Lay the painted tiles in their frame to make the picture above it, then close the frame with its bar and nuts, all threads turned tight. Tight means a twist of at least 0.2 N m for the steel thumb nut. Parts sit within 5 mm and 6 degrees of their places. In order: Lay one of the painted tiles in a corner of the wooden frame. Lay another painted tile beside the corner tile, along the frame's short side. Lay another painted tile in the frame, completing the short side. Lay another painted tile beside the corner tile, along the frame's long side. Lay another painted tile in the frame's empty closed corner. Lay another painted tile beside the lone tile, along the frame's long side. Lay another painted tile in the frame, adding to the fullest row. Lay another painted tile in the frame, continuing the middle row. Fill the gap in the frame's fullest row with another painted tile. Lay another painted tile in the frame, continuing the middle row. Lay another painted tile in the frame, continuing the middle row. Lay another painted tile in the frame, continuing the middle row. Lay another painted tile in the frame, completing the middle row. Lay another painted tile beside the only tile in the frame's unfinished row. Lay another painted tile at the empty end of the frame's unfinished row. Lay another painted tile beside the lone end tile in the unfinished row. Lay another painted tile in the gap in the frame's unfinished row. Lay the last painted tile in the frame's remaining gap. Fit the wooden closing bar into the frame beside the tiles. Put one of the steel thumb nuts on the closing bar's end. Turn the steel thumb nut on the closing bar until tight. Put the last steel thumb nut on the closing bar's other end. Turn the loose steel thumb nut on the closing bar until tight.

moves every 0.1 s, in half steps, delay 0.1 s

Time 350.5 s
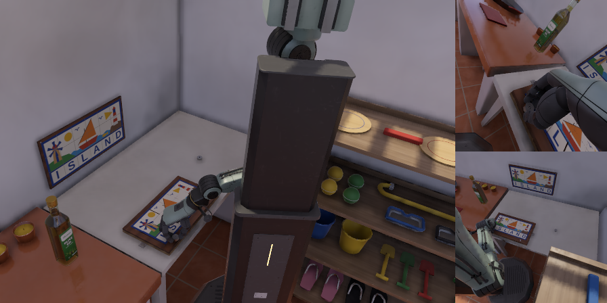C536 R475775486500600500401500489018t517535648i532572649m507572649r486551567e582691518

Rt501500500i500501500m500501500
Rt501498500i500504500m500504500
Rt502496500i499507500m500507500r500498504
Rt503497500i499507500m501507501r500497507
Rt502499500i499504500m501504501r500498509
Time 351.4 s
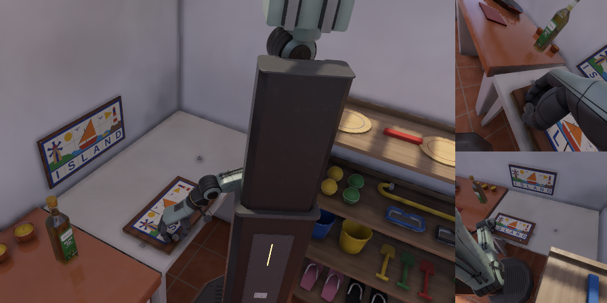C536 R475775486500600500401500489029t520532648i531580649m508580650r486548579e582691518

hold
R502500501500498500500
R502500501500492500500
R500500500501484498500
R500500500501476498500
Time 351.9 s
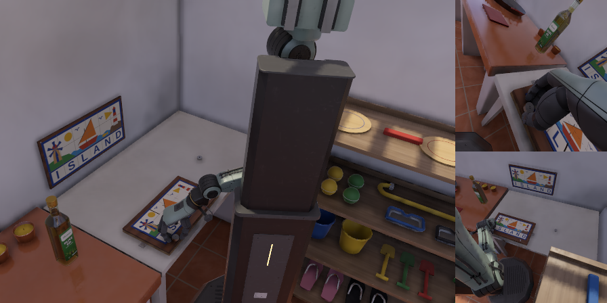C536 R475775486501600500401501484029t520532648i531580649m508580650r486548580e583691517

R500500500500470500500
R499500502499468502500
R499500502499466502500
R500500500500464500500
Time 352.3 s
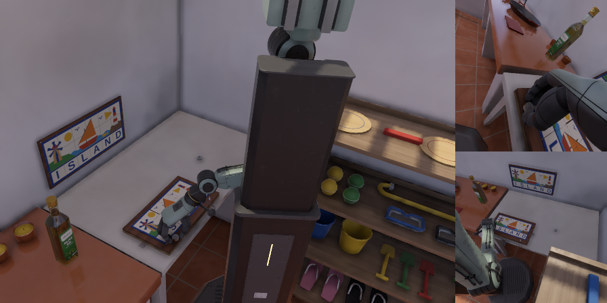C536 R475775486500600500407500462029t520532648i531580649m508580650r486548580e582692514

R500500500500460500500
R500500500498456499500
R499500502498454499500t500501500m500498500
R499500502500458500500t500504500i500497500m500495500
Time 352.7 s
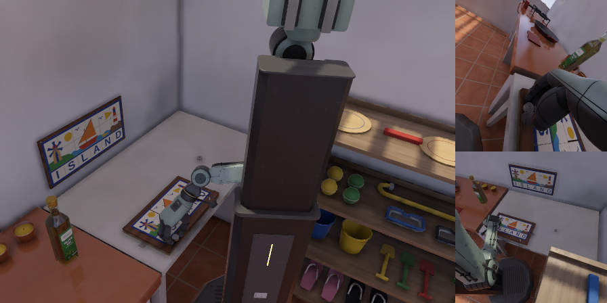C536 R475775486500600500424500436029t520532648i531580649m508580650r486548580e578693510

R499500502500468500500
R500500500501484498500m500495500
Rt500498500i500497500m500495500
R501500498500500500500i500497500m500495500
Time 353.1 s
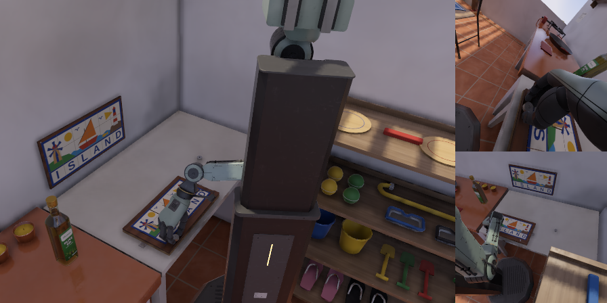C536 R475775486500600500438501422022t520534648i531577649m508574650r486548580e572694509

Ri500497500m500495500
Ri500497500m500500499
Ri500496500m500501499
Ri500499500
Rt501511498i499497499m500493498r500500499
R502502501500502500500t502525493i498490496m499486495r500500497
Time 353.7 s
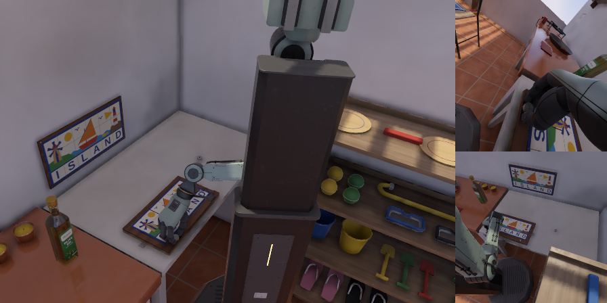C536 R475775486500600500437500422021t520532648i531573650m508572650r486548580e572694509

R500502500500510500500t503533488i497485494m499482492r500500496
R500500500500520500500t504532488i497485494
R500500500500532500500t505536486i497484494m499482491r500500497
R500500500500542500500i497483494m499481491r500500497
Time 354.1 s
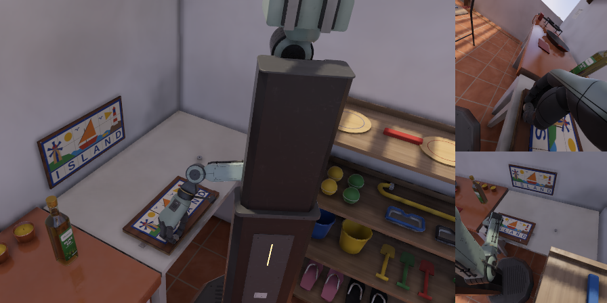C536 R475775486500600500432500427016t518536648i530572649m508570649r486548576e574693509

R500500500500544500500t508536485i498484494r500500497
R500500500500542500500m500480490r500501497
R502500501500538500500t511536485r500501497
R501500498502534501500
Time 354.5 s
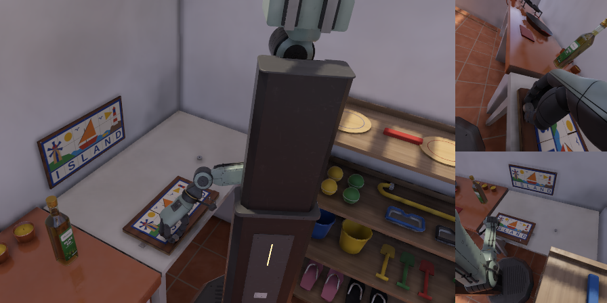C536 R475775486501600500412501452013t514537647i532571649m507569649r486549572e580692512

R501500496502532501500t512534486r500501497
R501500496500532500500
R500500497500532500500t515535485r500501498
R500500497501530498500
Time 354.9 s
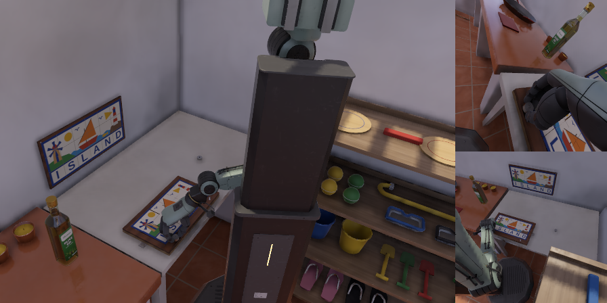C536 R475775486500600500403500475013t512538647i532570649m508570649r486550569e583691515

R500500497501526498500t517535486i495485494r500501499
R501500498500522500500
R500500500500522500500
R500500500501524498500t516535485m498479489
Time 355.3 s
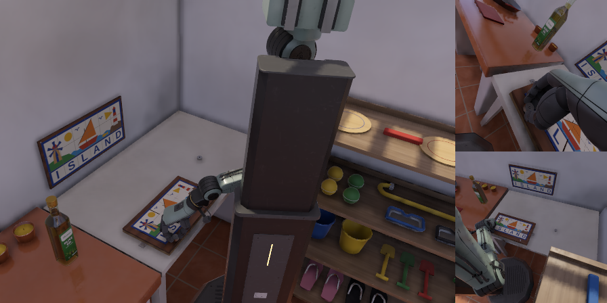C536 R475775486500600500400500494014t515537647i531570649m509571650r486551568e582691518

R500500500501520498500
R500500500500510500500
hold
hold
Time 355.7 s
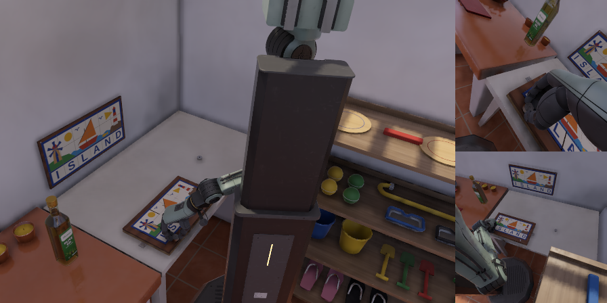C536 R475775486500600500400500506014t516537647i530572649m508570649r486551568e581691520

hold
R501500496500498500500t511524493i498488496m499487494
R501500496500496500500t503506499i500497499m500497499
R500500497498496499500t500499500i500501500m500501500
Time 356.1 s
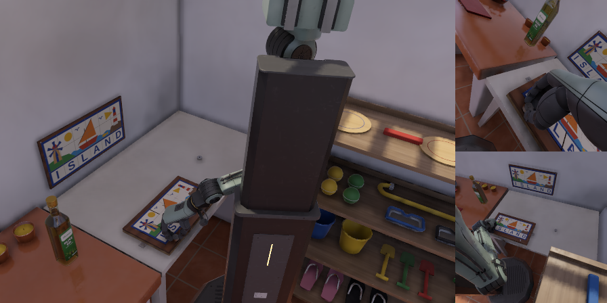C536 R475775486500600500400500505015t516537648i530572649m508570650r486551568e581691520

R500500497500494497500
R500498497501494498500t501500500i500501500
R501494498500496500500t501500500i500501500m500500499
R501488498t501497500i500503500m500503500
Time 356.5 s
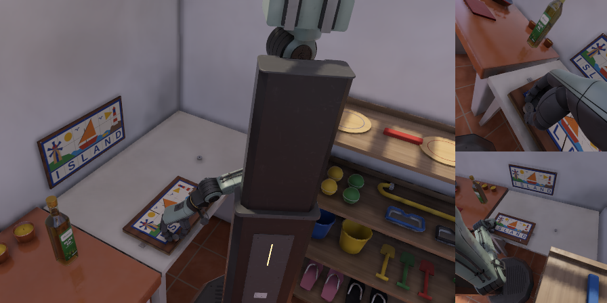C536 R475775486501600501400501501019t515535648i530574650m508572650r486551568e581691519

R500484500500498500500t503494500i500508500m500510499r500498504
R499480504t503492500i500509500m500514499r500497507
R495474512t503496500m500509500r500497508
R490474528r500499507
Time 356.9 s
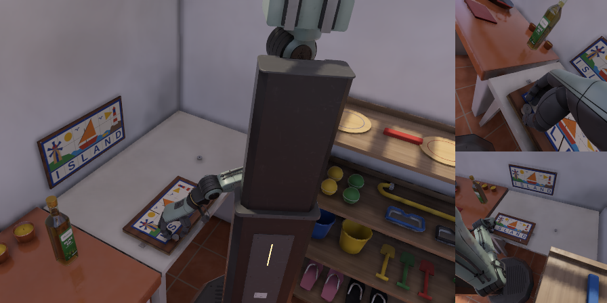C536 R475771486500600500400500499033t517529648i530581650m508581649r486549571e582691519

R482476547t501500501m500499501r500500505
R478484562t501500501
R477494572r500500502
R478498578
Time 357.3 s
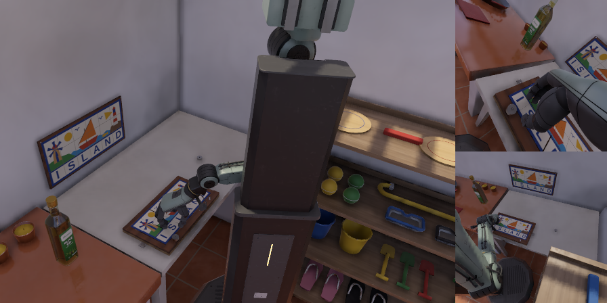C536 R471766495501600500400501499038t519528649i530584650m508584650r486548579e584691514

R478498580
R480500584502498501500
R483500587
R486500589
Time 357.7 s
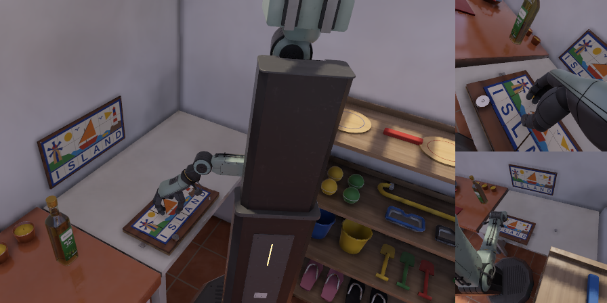C536 R466766513500600499400500499037t519528649i530584650m508584650r486548580e580692506

R491500593
R494498599
R496500603
R499500608
